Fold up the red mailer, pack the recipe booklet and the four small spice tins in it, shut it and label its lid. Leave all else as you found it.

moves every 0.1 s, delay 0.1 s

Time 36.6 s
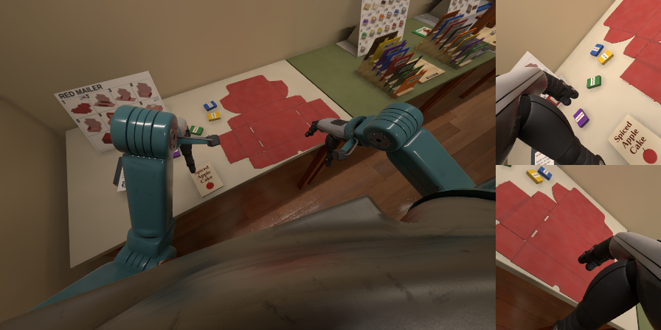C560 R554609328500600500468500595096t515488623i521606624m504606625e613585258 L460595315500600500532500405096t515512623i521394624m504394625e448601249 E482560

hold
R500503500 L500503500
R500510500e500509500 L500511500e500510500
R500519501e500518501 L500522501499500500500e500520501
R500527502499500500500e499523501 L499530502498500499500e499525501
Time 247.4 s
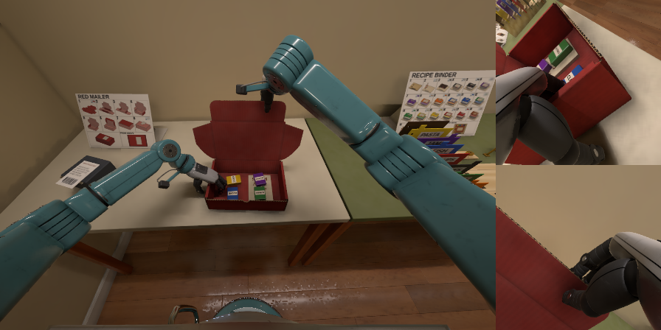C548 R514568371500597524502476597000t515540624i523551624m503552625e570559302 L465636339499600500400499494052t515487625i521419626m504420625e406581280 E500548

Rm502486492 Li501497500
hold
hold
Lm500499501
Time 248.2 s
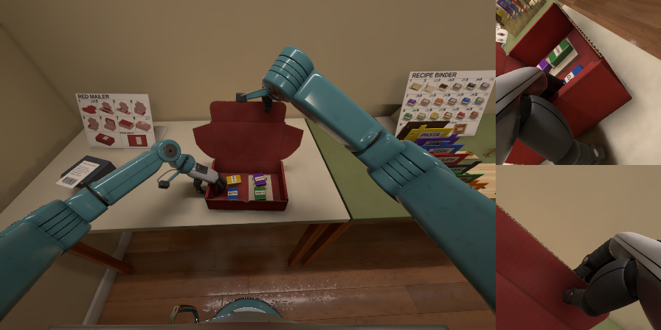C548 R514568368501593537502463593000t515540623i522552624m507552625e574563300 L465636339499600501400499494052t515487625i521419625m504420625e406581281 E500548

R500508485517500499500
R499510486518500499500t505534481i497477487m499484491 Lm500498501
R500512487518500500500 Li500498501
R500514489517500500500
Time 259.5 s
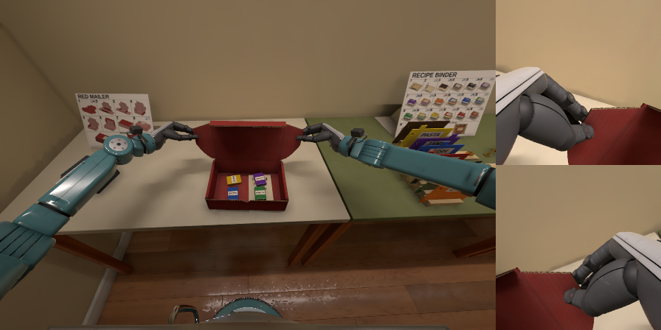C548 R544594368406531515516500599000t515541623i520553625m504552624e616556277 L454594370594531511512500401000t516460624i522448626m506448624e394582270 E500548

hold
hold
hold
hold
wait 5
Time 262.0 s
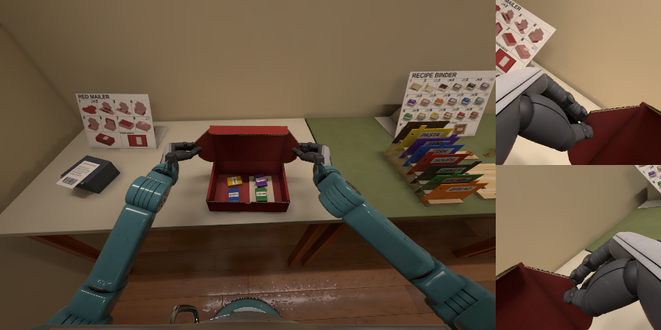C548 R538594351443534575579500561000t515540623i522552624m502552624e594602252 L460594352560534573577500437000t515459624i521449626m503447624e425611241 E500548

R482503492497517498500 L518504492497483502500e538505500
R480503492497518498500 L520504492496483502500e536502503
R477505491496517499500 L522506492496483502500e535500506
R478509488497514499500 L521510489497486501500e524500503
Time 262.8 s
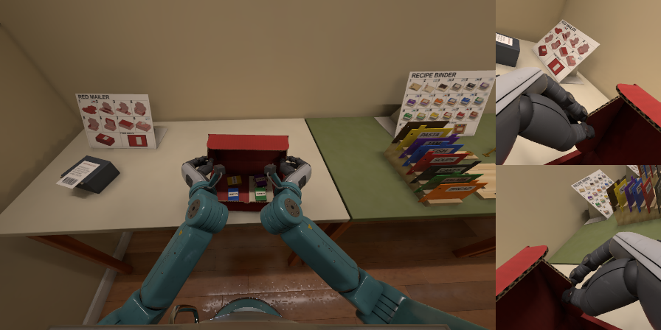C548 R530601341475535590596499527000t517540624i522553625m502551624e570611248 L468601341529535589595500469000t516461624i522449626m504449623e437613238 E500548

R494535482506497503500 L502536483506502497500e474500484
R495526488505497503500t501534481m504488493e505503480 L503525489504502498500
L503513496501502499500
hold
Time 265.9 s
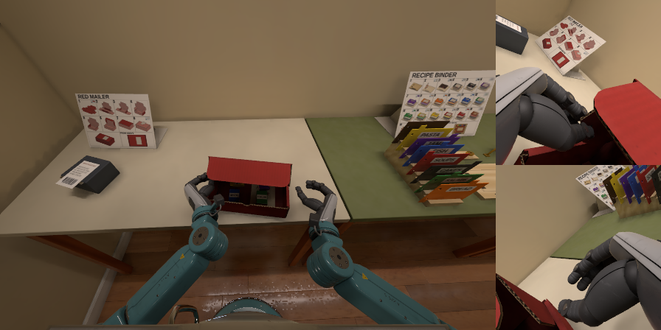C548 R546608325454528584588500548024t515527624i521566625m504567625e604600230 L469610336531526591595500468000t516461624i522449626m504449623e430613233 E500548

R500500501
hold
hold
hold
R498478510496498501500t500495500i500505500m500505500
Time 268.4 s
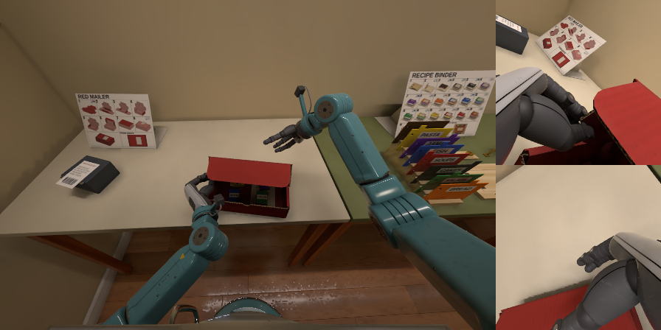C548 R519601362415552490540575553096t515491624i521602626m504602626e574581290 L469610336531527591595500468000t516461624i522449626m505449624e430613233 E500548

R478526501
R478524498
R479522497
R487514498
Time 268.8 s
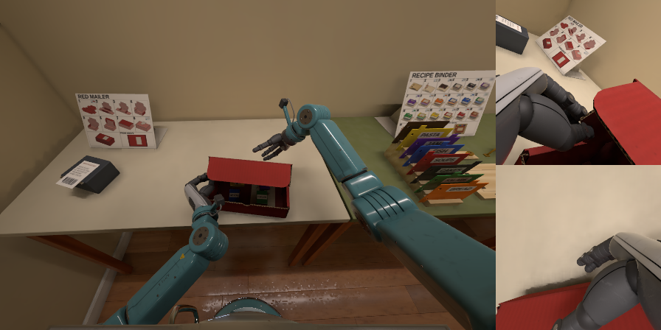C548 R510612363415551485537577552096t515491624i521602626m504602626e567583290 L469610336531527591595500468000t516461624i522449626m505449624e430613233 E500548

R495505499
hold
hold
R501501493503501499500 Lt501480492i498515494m500503499
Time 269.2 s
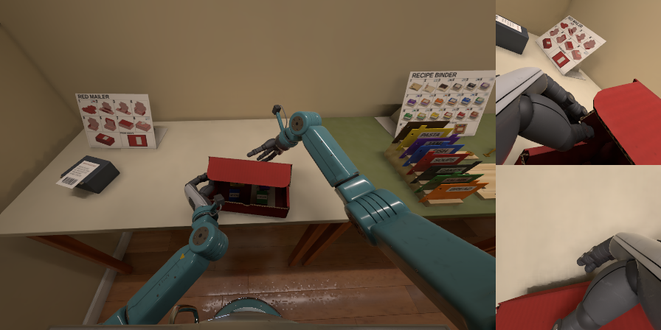C548 R507614362415551485537577552096t515491624i521602626m504602626e566584289 L469610336531527591595500468000t515461624i522449626m505449624e430613233 E500548

R501502487506502499500 Lt500499500i500501500m500501500
R501501490 Lt500501500i498499500m500499500
R500500496502500500500 Lt498501499i496498500m500497500
Lt498501499i499496500m500497500
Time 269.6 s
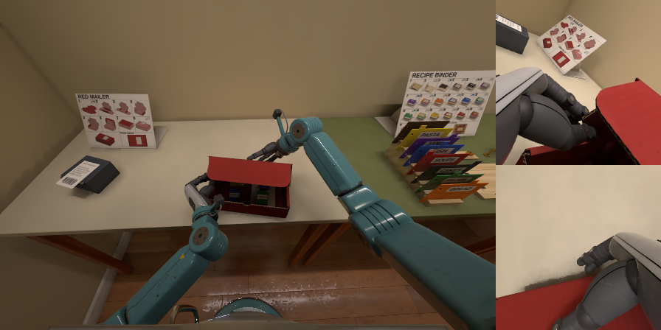C548 R507614359416553490539574555096t516491624i521602626m504602626e569588285 L469611336531527591595500468000t517463625i523448626m504449624e430613233 E500548

Lt499501499i500496499m500496500
Lt499507500i500488500m500491501
Lt499513500i500481498m500486501
Lt500509500i499484498
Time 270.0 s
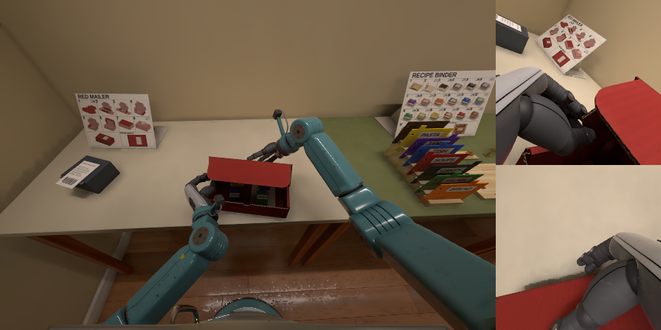C548 R507614359416553489539573556096t516491624i521602626m504602626e569588285 L469611336531528591595500468012t515468624i522441626m504441624e430613233 E500548

Rt498501500 Li499493499
Li499500500m500497500
L499500498i500502501
L497500489
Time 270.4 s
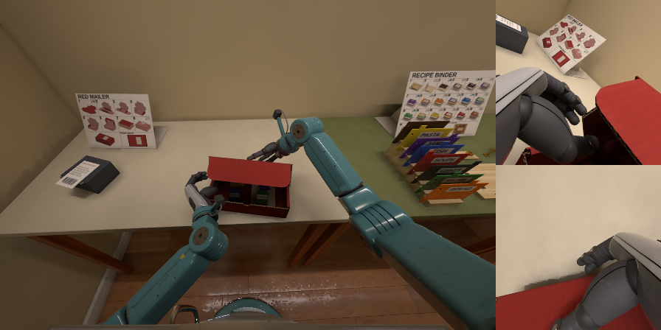C548 R507614359416553489539574556096t516491624i521602626m504602626e569588285 L469611336531528591595500468029t515475624i521431625m504432625e430613233 E500548

L495500480
Rt497501500 L492499475500501500500
L489499476500503500500
Rt497501500 L482497481500508500500
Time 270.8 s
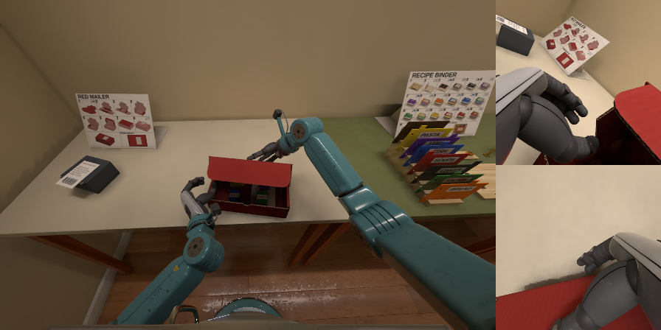C548 R507614359416552489539574555096t516491624i521602626m504602626e569588285 L466611328532528590594500466028t515475624i521432625m504432625e424612224 E500548

L475495487500514500500e444481488
L471493490500517500500e433472492
L472494491500517500500e437466494
L483496494500511500500e461476496
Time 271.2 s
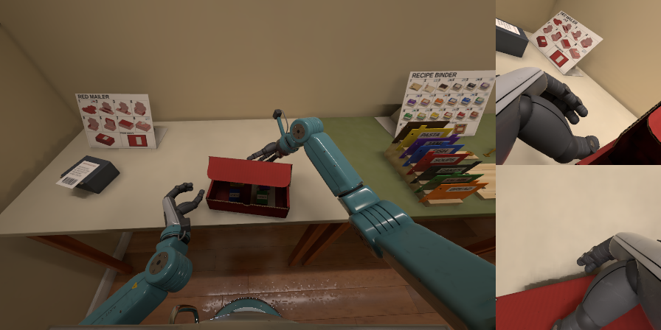C548 R507614359416552489539574555096t516491624i521602626m504602626e569588285 L457609322550528582586500448028t515475624i521432625m504431625e400601220 E500548

Rt497502500 L494498498e486490499
Le498499500
Rt497503500
Rt497504500
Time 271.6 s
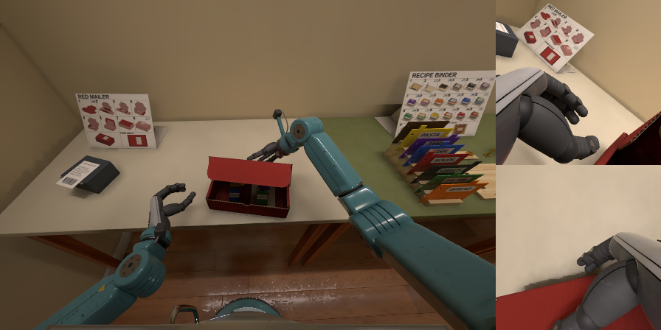C548 R507614359416552489539574555096t516491624i521602626m504602626e569588285 L454608320555528579582499443028t515475624i521432625m504431625e396599220 E500548

R500500500499500500500t497506501 L499491501500504499500i500501500
R499500501497499500500 L497476502500511497500t500492499i500505499m500502500
R498500501497499500500 L501467501500516495500t500499500i500501500m500501500e469474508
Rt498502500 L509468498500518495500t500495499i500503499m500502499e473475509
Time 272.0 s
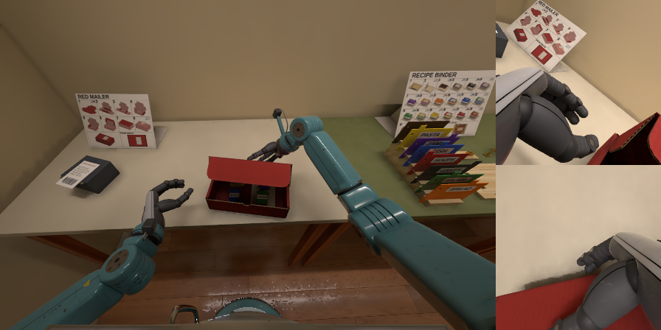C548 R507614359415552487538576553092t514496624i521602626m504602626e568587286 L454600321566526571574496432022t515471624i521435625m504433625e388592222 E500548

L522474495502519496500t502483495i499512497m500506498
L535481494503519497500t500499500i500501500m499500500
R500500500 L543486493504519497500t501490498i500506499m500504500
Rt499501500 L545487492505519498500t499510503i501494502m500499502
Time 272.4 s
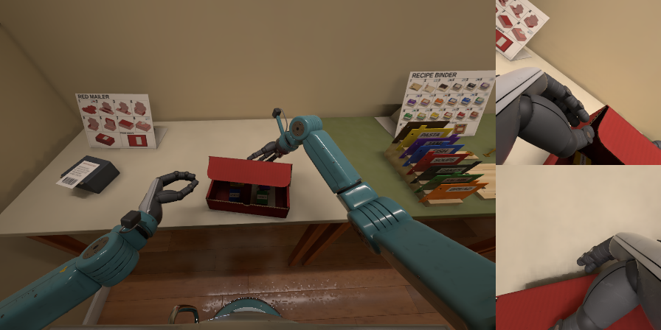C548 R507614359415552487538576553091t514496624i521602626m504602626e568587286 L468591317584520551552496415012t516464622i521440624m504435624e385589228 E500548

L546488491505519498500e508507524
Rt500501500 L547488491505519497500t499509502e509506529
L546490494504517497500m500499500
L543494498504515498500
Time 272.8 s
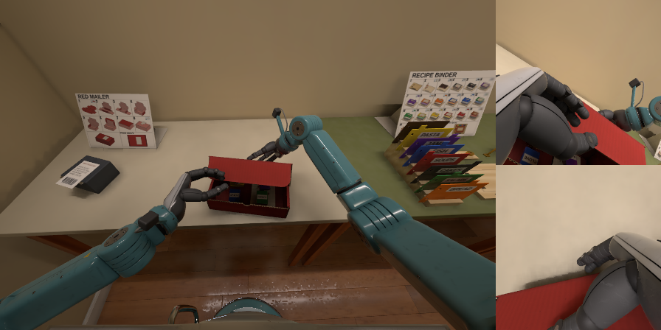C548 R507614359416552487538576553091t515496624i521602626m504602626e568587286 L488586313595514529529501404021t515471624i521435625m504435626e389593239 E500548

L538499503503511499500
L531506510501506500500
R500501499501500500500 L521512511
R499501496503500500500 L510515507
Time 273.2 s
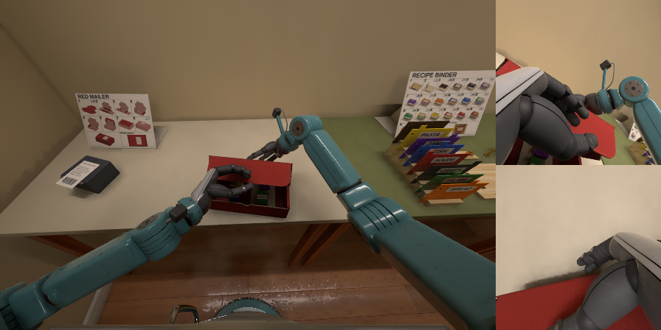C548 R507614359415552487538575553091t515496624i521602626m504602626e568587286 L501587316597512519518503402022t515472624i521435625m504435625e397597248 E500548

R499501495504500500500t500501500 L502516503
R499501496 L499516502
R500501498502500499500t498500500e506500499 L499517502e503504493
R500502499503500499500e509500498 L500518502e504504493
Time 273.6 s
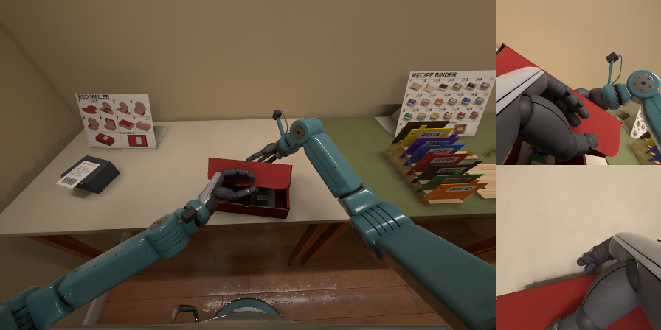C548 R507614357416553489539573556091t517496624i521602626m504602626e570589285 L502594317597512519518504402021t515472624i521435625m505435625e400600245 E500548

R499501498505500500500e509502496 L500517502e505505492
R499501497505499500500 L500517502m499499500e506506492
R499502498504499499500t497500500 L500513502e505504495
R499501499 L500507502e502502498
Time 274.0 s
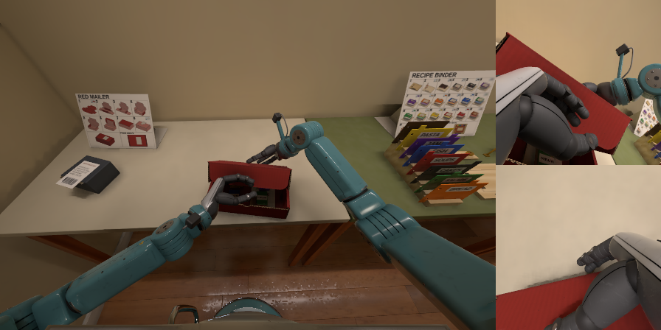C548 R507615357416554492539569561091t517496624i521602626m504602626e573590283 L502600317597513519519504402021t515472624i521435625m504436625e402602242 E500548

R500501499501500500500 Le501500500
Rt496500500
Lm500498500
Rt495500500 L500501500
R499502497503500499500 L500503498m500497501
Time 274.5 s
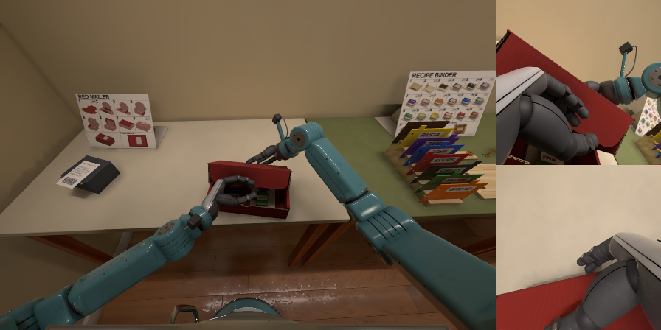C548 R507615357416554493539569561091t518496625i521602626m504602626e573590283 L502601318597513519519503402021t515472624i521435625m504436625e402602242 E500548

R499502495506499499500t494501500 L500506496
R499503494507499499500t494500499 L500509494m499498501
R498504495508499498500t493500499 L500511494
R499505496509500498500t492500499 L500512496
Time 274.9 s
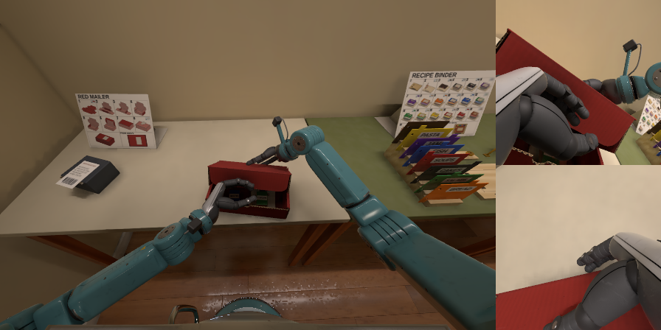C548 R507615356416555496539564566090t518497625i521602626m504602626e575592280 L502604315597513519519503402022t515472624i521435625m504434626e403603238 E500548

R499505497509500499500t492500499 L500512497500500500500
R499504498506500499500 L500507498m500499500
Rt492500500
Rt492500500
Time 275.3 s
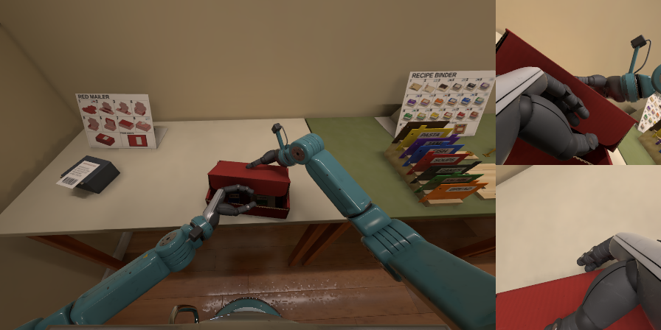C548 R506616355417556502540557572090t517497624i521602626m504602626e576595277 L502608314597513520519503402022t515472624i521435625m503434626e405605235 E500548

hold
Rt492501499 Lm501499499
R499503498502499499500t491501499 L500502500
R499504497504499499500 L500504499m501499500
R499505497505499498500 L499507498
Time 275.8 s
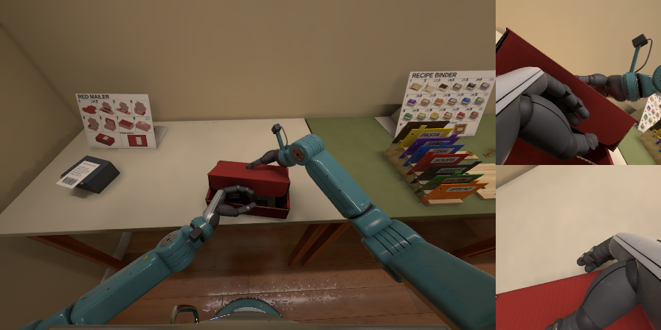C548 R506616355417556503540555573090t517497624i521602626m504602626e576595276 L502609314597513519519503402022t515472624i521435625m504435625e405605234 E500548

R499505498505500498500 L499507498
R500505498506500499500 L500508499
R500505498506499499500 L500508500
R500505498505499498500 L500506500
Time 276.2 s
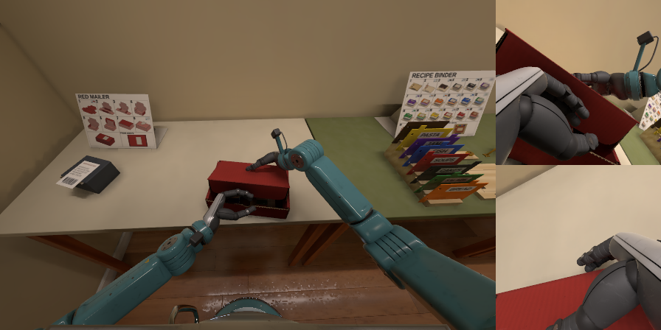C548 R506617355417556507540550577091t516497624i521602626m504602626e577597274 L501612313597513519519503402022t515472624i521435625m505435625e407606231 E500548

R500504499
hold
Lm499498501
Rt491501499
R500503499502500499500 L500500501
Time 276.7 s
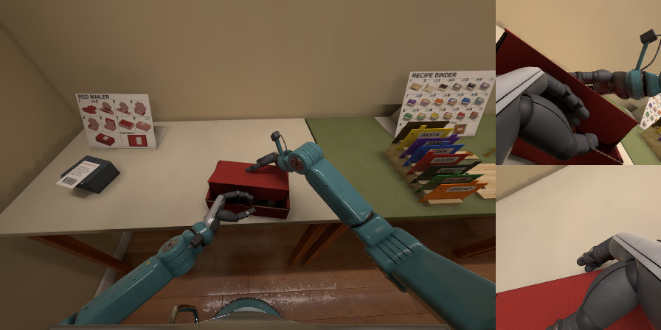C548 R506617355418556508540548578091t516496624i521602626m504602626e577597273 L501613313597513519519503402022t515472624i521435625m504435625e408606230 E500548

R500505499505500499500 L500505499
R500507499509499498500 L500510497
R500508499512499498500t492502500 L500507497
R501509501514500497500 L499502497m501499500
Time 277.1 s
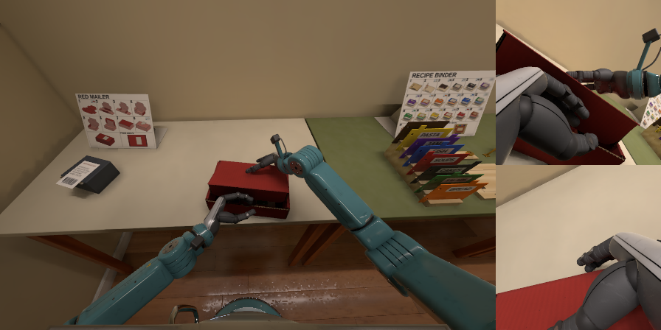C548 R506618355418556512540541582092t515495624i521602626m504602626e578599270 L501616312597512519519503402022t515472624i521435625m503434626e409607227 E500548

R501510502514500497500t493503500 L491498492
R501510503514500497500 L480495487
R501510505514500497500 L466493489501500500500
R501508505512500498500 L456491494
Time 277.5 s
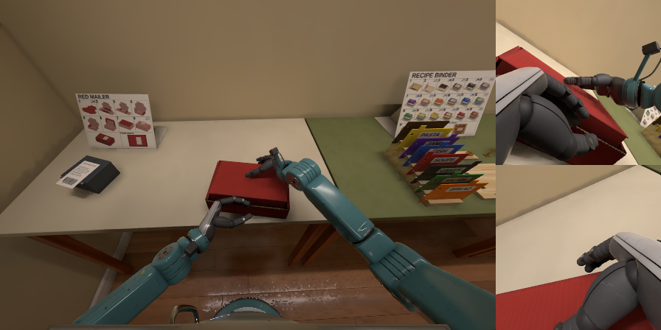C548 R506621356419555523541524588095t513492623i521602626m504602626e578602265 L496615308597513519519503402022t515472624i521435625m504434626e403604222 E500548

L452491499m500501499
R502504503503501499500t497505501 L455491501
L471495502m500501500
R501504502 L490498501
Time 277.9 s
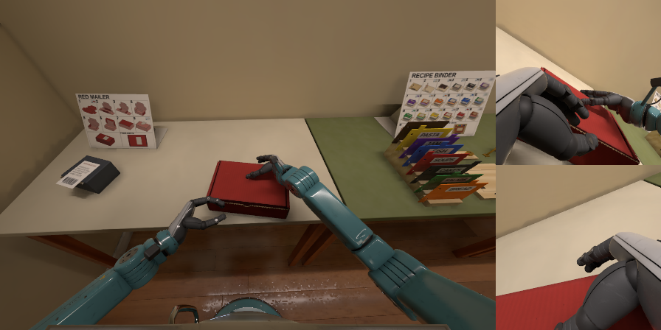C548 R506621357420553527541517590096t513490623i521602626m504602626e578603264 L477611307597513519519504402022t515472624i521435625m504435625e392595217 E500548

Rt497507501
hold
hold
R503490504t500511503i500497500m500495500 L476501503505497505500t500506500i500494500m500494500
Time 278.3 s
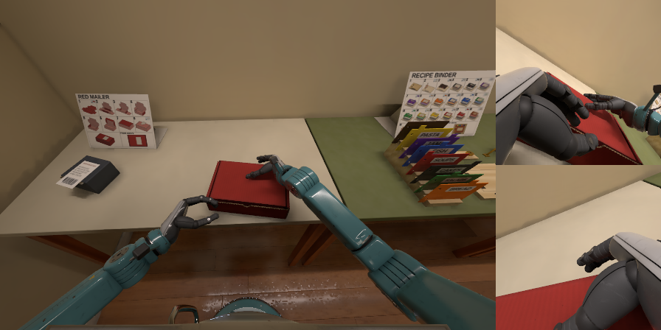C548 R506621357420553527541517590096t514491623i521602626m504602626e578603264 L476611307597512520519504402022t515472624i521435625m504435625e392595217 E500548

R506477506501500498500t501516502i500491500m500490500e508493510 L454502506510495511500t500507500i500492500m500493500e495491479
R506473506503495497500t502513500m500489499 L444502507513495514500e497491476
R505481504504489495500t501507499i500495498m500489499 L444502507513495514500e502494479
R506486504505486493500t500507499i500493499m500488500 L444502507513495514500
